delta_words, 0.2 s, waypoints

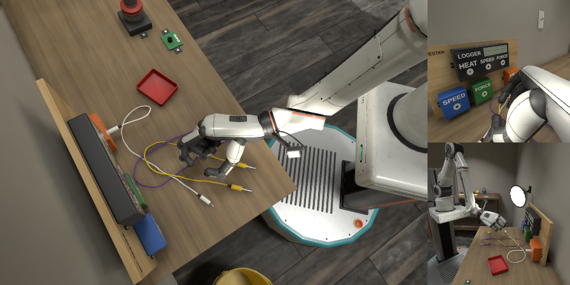R 15 656 154, -45 70 -56, -88 -26 39, 15, tips 24 40 155, 25 91 157, 9 62 105, -14 57 94, -30 56 85. Base. Camera 745, 8 94 33, 100 -9 0

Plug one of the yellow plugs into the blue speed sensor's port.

R right 10 down 4 tipnear 2 ccw 9 close 3t500502500i500499500m500500500r500500500l500500500 B500500500
